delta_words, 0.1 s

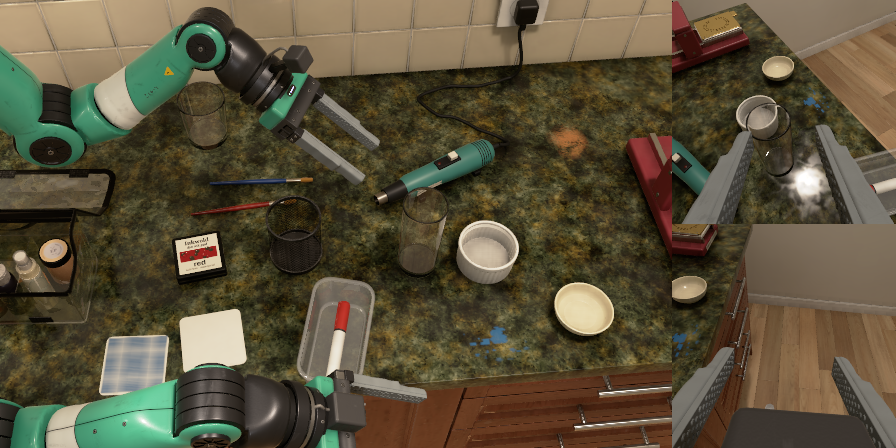R 89 785 274, 84 54 7, 9 0 -100, 80. L 32 743 627, 77 57 -28, -34 0 -94, 50. Base. Camera 1896, 0 82 57, 100 0 0

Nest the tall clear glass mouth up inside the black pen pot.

L right 15 down 21 away 2 open 29
